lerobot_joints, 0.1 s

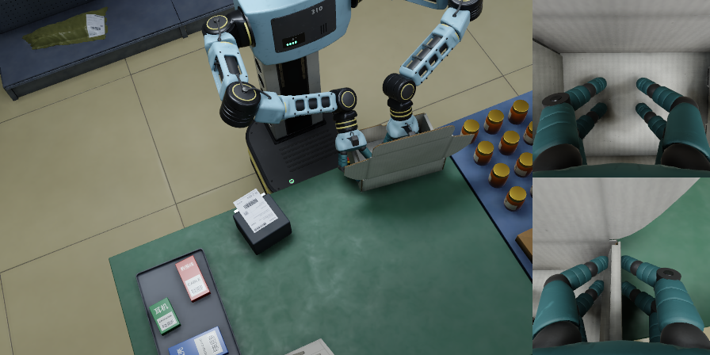R joints 99 14 -117 109 -138 83 26, 523 -33 824, 76 -13 -64, -16 -99 1, 9, tips 19 -21 128, 19 5 129, -19 5 128, -19 -30 132. L joints 97 44 -109 114 -115 64 -22, 509 123 806, 42 -7 -90, -16 -99 0, 34, tips 18 25 131, 19 -25 131, -19 -27 131, -19 27 131. Torso joints 576. Base. Camera 1303 -438 2368, -50 9 -86, 37 92 -12
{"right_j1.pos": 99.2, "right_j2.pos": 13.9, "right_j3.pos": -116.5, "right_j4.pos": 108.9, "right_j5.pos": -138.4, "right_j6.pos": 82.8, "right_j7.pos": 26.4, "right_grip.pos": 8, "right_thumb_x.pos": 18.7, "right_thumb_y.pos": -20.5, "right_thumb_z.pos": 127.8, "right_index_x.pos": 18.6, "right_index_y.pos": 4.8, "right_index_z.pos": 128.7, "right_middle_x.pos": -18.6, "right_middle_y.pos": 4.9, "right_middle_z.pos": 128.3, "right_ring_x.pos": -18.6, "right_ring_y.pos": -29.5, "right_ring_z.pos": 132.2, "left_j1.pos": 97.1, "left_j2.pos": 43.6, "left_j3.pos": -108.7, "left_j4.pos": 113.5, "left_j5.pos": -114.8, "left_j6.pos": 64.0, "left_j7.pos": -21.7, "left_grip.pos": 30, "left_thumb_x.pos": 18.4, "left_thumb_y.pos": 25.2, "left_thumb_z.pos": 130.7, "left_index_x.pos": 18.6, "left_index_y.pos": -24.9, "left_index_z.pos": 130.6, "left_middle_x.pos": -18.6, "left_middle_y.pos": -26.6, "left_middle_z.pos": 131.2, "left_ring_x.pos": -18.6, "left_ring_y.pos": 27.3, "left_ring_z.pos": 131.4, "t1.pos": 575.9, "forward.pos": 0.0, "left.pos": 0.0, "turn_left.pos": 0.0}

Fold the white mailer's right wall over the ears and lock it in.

{"right_j1.pos": 99.2, "right_j2.pos": 13.1, "right_j3.pos": -116.1, "right_j4.pos": 108.2, "right_j5.pos": -138.1, "right_j6.pos": 82.6, "right_j7.pos": 25.9, "right_grip.pos": 0, "right_thumb_x.pos": 18.6, "right_thumb_y.pos": -10.8, "right_thumb_z.pos": 125.0, "right_index_x.pos": 18.6, "right_index_y.pos": -24.3, "right_index_z.pos": 107.3, "right_middle_x.pos": -18.6, "right_middle_y.pos": -22.7, "right_middle_z.pos": 108.4, "right_ring_x.pos": -18.6, "right_ring_y.pos": -9.2, "right_ring_z.pos": 126.9, "left_j1.pos": 95.7, "left_j2.pos": 42.7, "left_j3.pos": -109.7, "left_j4.pos": 112.8, "left_j5.pos": -116.9, "left_j6.pos": 63.2, "left_j7.pos": -20.0, "left_grip.pos": 31, "left_thumb_x.pos": 18.4, "left_thumb_y.pos": 26.2, "left_thumb_z.pos": 130.7, "left_index_x.pos": 18.6, "left_index_y.pos": -26.0, "left_index_z.pos": 130.5, "left_middle_x.pos": -18.6, "left_middle_y.pos": -21.6, "left_middle_z.pos": 131.2, "left_ring_x.pos": -18.6, "left_ring_y.pos": 43.8, "left_ring_z.pos": 133.9, "t1.pos": 574.7, "forward.pos": 0.0, "left.pos": 0.0, "turn_left.pos": 0.0}
